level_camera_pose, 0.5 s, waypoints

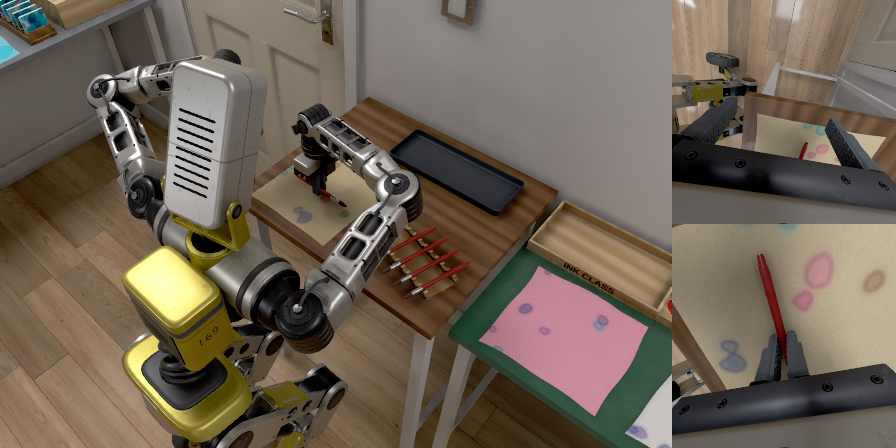R -73 983 986, -1 100 0, 68 1 73, 9. L -263 892 1062, 0 100 0, 69 0 72, 110. Base. Camera 1004, -2 75 66, 100 3 0
R482746497499600500568501573009 L434723515500600500569500572110 B500500500

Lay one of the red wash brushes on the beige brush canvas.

R481749497499600500568501573000
